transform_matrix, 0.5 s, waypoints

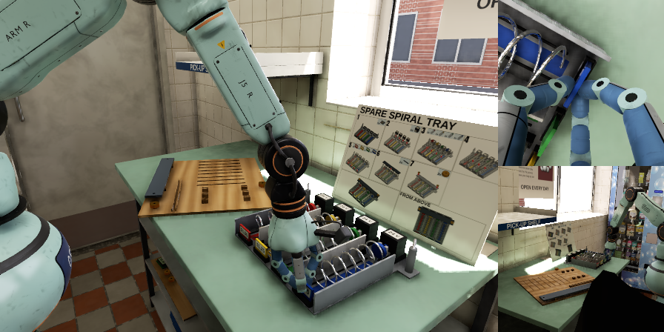R 455 -306 38, 9 -15 -98, -99 7 -10, 2, tips 0 -15 148, 6 2 144, -6 2 144. Base. Camera 117 -648 451, 51 78 -35, 83 -55 0
matrix: -0.081 -0.993 0.088 0.455 -0.986 0.067 -0.151 -0.306 0.144 -0.099 -0.985 0.038; gripper: 0.002; thumb: 0.000 -0.015 0.148; index: 0.006 0.002 0.144; middle: -0.006 0.002 0.144
base: 0.000 0.000 0.000

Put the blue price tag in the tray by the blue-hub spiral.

matrix: -0.081 -0.993 0.088 0.455 -0.986 0.067 -0.151 -0.306 0.144 -0.099 -0.985 0.037; gripper: 0.009; thumb: 0.000 -0.015 0.145; index: 0.010 0.006 0.145; middle: -0.010 0.006 0.145
